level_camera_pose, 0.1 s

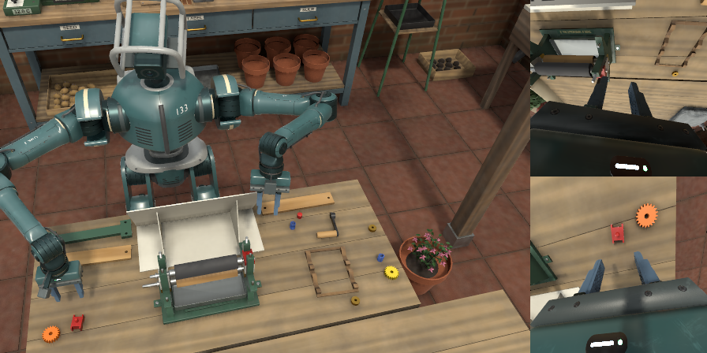R -501 1253 691, 5 100 -8, -98 3 -20, 54. L 60 1082 887, -3 94 -33, 100 2 -2, 37. Base. Camera 1372, 4 73 69, 100 -5 0
R375813423505600492402503480054 L515770472497594467600502498037 B500500500

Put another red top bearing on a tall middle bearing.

R376823417501600498400501491054 L522767483493593463599501484037
